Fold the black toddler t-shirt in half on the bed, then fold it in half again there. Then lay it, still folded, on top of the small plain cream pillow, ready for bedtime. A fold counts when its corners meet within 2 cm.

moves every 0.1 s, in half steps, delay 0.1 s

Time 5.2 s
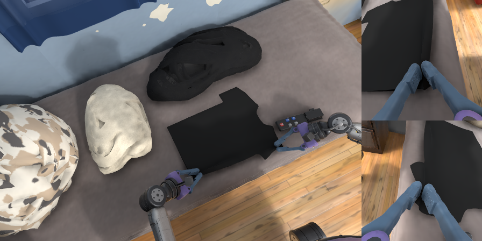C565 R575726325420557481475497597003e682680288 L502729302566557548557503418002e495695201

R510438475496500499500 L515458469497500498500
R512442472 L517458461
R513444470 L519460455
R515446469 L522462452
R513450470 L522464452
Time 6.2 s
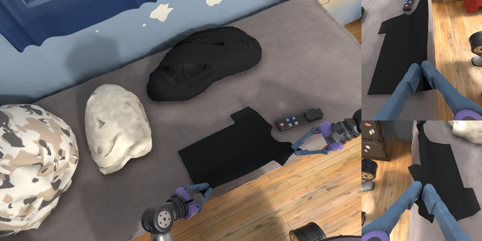C565 R580702314421558480475500597003e695669288 L509712286567558547557501418002e495696185

hold
hold
hold
hold
hold
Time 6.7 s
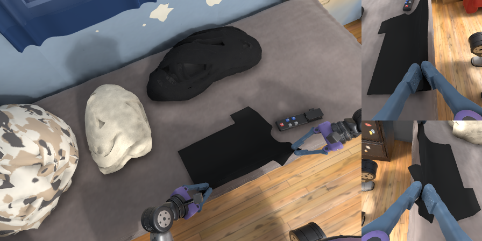C565 R580702314421557479475500597003e695669288 L509712286567558547557500418001e495696185

hold
hold
hold
hold
hold
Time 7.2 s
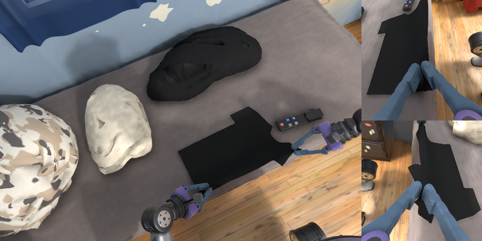C565 R580702314421557479475500597003e695669288 L509712286567558547557500418002e495696185

hold
hold
hold
hold
hold
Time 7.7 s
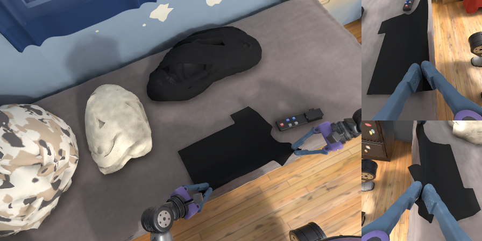C565 R580702314421557479475500597003e695669288 L509712286567558547557500418002e495696185

hold
hold
hold
hold
hold
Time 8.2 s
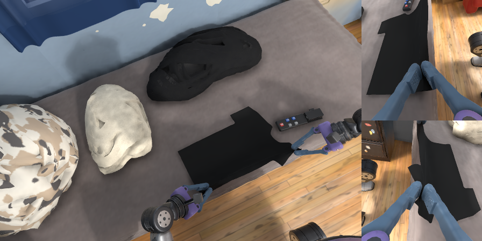C565 R580702314421557479475500597003e695669288 L509712286567558547557500418002e495696185

hold
hold
hold
hold
L500500500
hold
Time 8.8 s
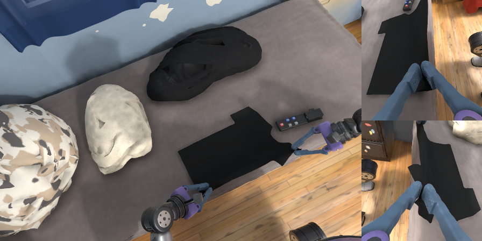C565 R580702314421557479475500597003e695669288 L509712286567558547557500418002e495696185

hold
hold
hold
hold
hold
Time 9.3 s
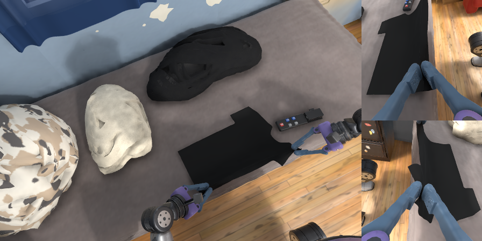C565 R580702314421557479475500597003e695669288 L509712286567558547557500418002e495696185

hold
hold
hold
hold
hold
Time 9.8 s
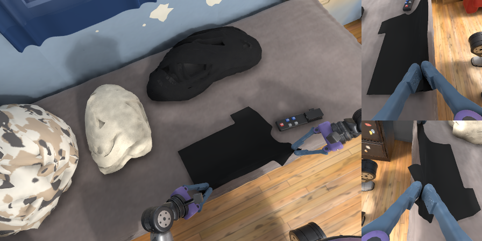C565 R580702314421557479475500597003e695669288 L509712286567558547557500418001e495696185

hold
hold
hold
hold
hold
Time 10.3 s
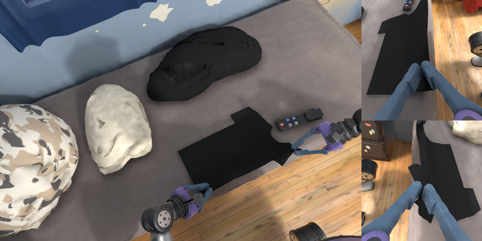C565 R580702314421557479475500597003e695669288 L509712286567558547557500418002e495696185

hold
hold
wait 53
R487498532500502500500 L488498524
R473498567500504500500 L480498547
R466500581500506500500 L476500556500498500500
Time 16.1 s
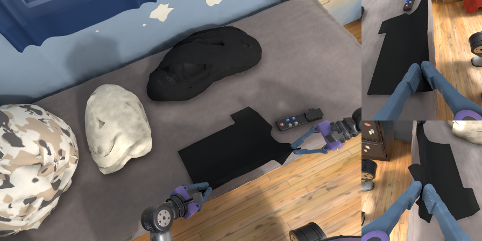C565 R578702319420557480476500597003e690671291 L508712290567557547557500418001e493695190

R465502578500506500500 L476500556
R467508579500508500500 L476504556500496500500
R466516584500510500500 L475512561500496500500
R465522585501512498500 L474518562502496501500
R466530584501512498500 L474520562502496501500
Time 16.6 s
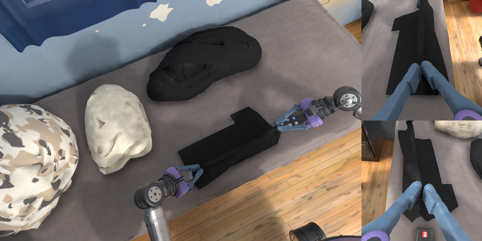C565 R569704339419557484481501598003e677673298 L501713304567557548559499419001e491693203

R469538576500512500500 L478526556499494502500
R473544567502512501500 L481530548
R481548552503512500500 L486532534502496501500
R486552537501512498500 L491534520502496501500
R492558521501512498500 L496536509500496500500
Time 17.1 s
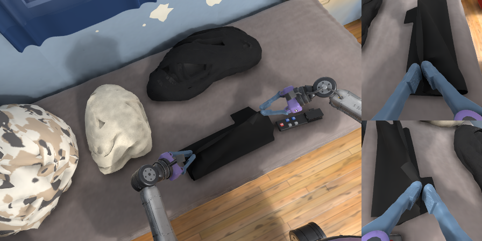C565 R561714358418557492491501600003e659674303 L496721318565557550561500421001e491688216

R496560512501510498500 L499536502500496500500
R498560506501510498500 L501536498500496500500
R498556506500508500510 L501534498499496502511
R498536510 L498522503
R493512517502502501521 L494508508500500500520
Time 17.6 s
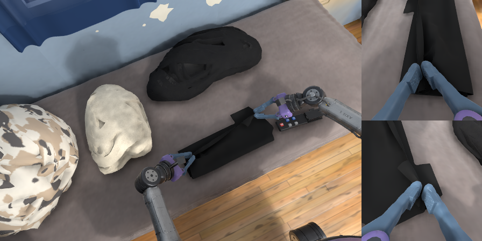C565 R560730361418557499499501600003e652678300 L495730319563557552564500423004e494689218

R489500519 L494500513
R486500520501502498505 L494500513500500500505
R483498525 L492498514
R479500527 L493498517
R474498531 L490498522
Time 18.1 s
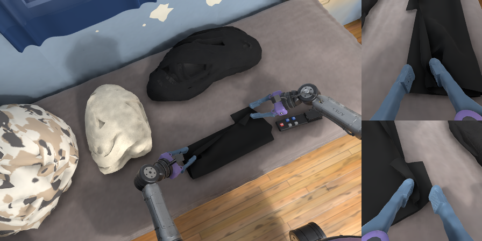C565 R556731367418557501501500600029e644676303 L494731322563557552564500423029e493686222

R472494529500500500504 L485494521500500500504
R484480526 L481480513
R501466523500500500506 L476466503499500502506
R522448520 L471448492
R537434514500500500506 L467436484500500500506
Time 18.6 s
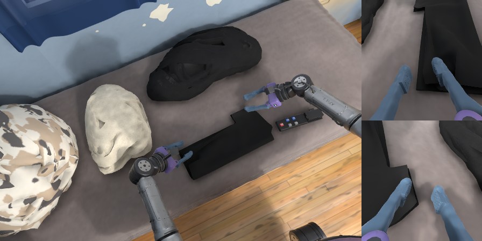C565 R552727374418557500501500600039e633668307 L489727326563557552564500423039e491682227

R549428507 L464428478
R545430505 L467430477
R529456503e536498501 L479456485
R510484500 L492484494
R500500500
